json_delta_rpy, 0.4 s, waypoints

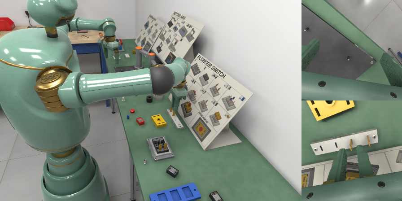R 554 -133 969, 0 0 -100, 8 100 0, 19. L 358 401 1027, 1 0 -100, -38 93 0, 110. Base. Camera 130 -827 1537, 32 77 -56, 93 -36 4

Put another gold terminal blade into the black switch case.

{"right": {"position": {"x": -0.2, "y": -0.8, "z": -31.7}}, "left": {"position": {"x": -0.1, "y": -0.2, "z": 0.1}}}
